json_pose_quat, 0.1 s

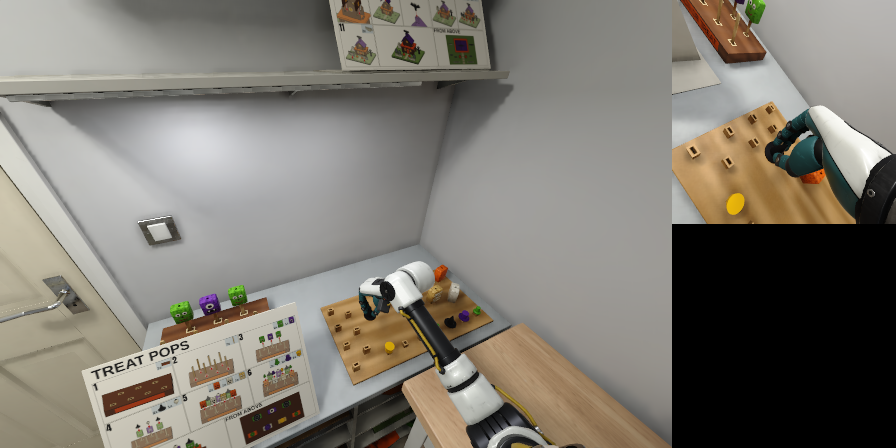R 480 -327 130, 0 0 -100, 92 40 0, 8, tips 14 32 124, 24 55 126, 7 55 125, -10 41 61, -21 41 55. Base. Head -23 33. Camera 73 -40 759, 77 -33 -55, -40 -92 0
{"arm": {"position": [0.480, -0.327, 0.130], "rotation": [0.000, 0.546, 0.837, 0.002], "gripper": 0.008, "thumb": [0.014, 0.032, 0.124], "index": [0.024, 0.055, 0.126], "middle": [0.007, 0.055, 0.125], "ring": [-0.010, 0.041, 0.061], "little": [-0.021, 0.041, 0.055]}, "base": [0.000, 0.000, 0.000], "head": [-0.409, 0.574]}

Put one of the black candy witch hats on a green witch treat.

{"arm": {"position": [0.525, -0.277, 0.151], "rotation": [0.000, 0.535, 0.845, 0.002], "gripper": 0.000, "thumb": [0.016, 0.038, 0.123], "index": [0.023, 0.051, 0.125], "middle": [0.006, 0.052, 0.124], "ring": [-0.011, 0.041, 0.060], "little": [-0.021, 0.040, 0.055]}}
